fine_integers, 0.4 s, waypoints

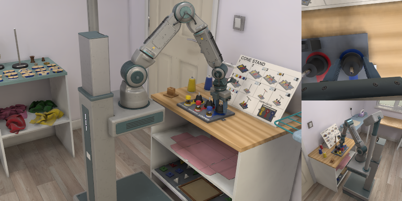R 495 -193 797, 17 1 -99, -1 -100 -1, 53. Base. Camera -705 -1329 1524, 50 77 -39, 84 -54 1
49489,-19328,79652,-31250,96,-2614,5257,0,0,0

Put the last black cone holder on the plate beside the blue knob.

49579,-19313,78979,-31249,80,-2649,4258,-4,0,2
